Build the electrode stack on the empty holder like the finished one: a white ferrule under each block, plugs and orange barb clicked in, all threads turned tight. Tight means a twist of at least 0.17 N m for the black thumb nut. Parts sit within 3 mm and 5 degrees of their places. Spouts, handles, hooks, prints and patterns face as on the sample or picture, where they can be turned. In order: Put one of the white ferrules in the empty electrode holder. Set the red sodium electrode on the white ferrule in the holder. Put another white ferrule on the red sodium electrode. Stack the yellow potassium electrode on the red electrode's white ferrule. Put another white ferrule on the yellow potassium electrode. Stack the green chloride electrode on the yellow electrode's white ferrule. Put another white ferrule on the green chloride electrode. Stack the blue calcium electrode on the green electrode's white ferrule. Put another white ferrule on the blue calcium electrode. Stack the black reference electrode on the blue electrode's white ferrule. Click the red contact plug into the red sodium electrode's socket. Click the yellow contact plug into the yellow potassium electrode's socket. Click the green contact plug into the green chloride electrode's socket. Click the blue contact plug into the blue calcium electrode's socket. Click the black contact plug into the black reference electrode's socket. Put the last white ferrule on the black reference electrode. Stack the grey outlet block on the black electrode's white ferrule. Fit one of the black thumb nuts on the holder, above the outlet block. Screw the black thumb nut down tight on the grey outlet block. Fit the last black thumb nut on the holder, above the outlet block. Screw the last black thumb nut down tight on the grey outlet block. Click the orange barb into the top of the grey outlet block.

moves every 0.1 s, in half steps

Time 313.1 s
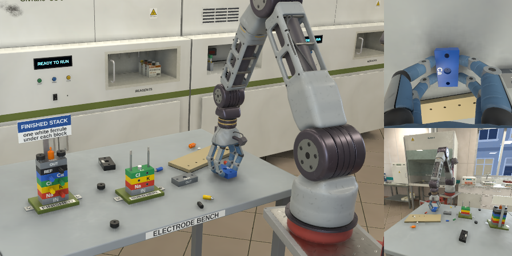C519 R532669642500600500420500440034t518474646i518524647m482524646r482474646e554528595

R469428482500508500500
R444414469500536500500
R421412455500564500500
R403418446500582500500
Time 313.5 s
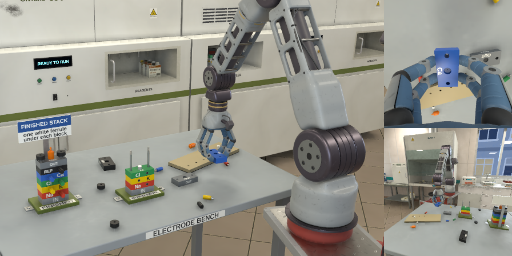C519 R521652635500600501408501461034t518474646i518524647m482524646r482474646e553520582

R393426442500590502500
R387436439500592502500
R386444435498592502500
R384448435498592502500
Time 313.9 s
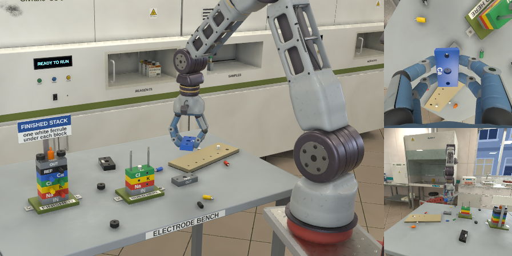C519 R498638623501600501403500525034t518474646i518524647m482524646r482474646e549516570

R384450435498592500500
R384458435498590500500
R388468437500580502500
R413488451500552502500
